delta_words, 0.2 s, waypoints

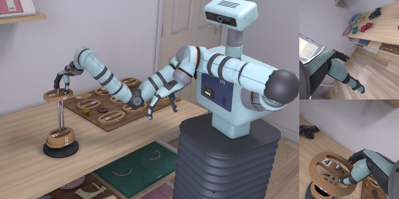R -347 628 1378, -20 96 -20, -73 0 69, 47, tips 12 9 105, 17 70 106, 3 68 106. L 75 512 999, 0 100 0, 86 0 51, 81, tips 13 10 103, 18 -89 104, 3 -90 105. Base. Camera 1668, 3 42 90, 100 -6 0

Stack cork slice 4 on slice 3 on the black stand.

R down 34 away 1 close 14t502521497i500487499m500494499 L right 0 B500500500
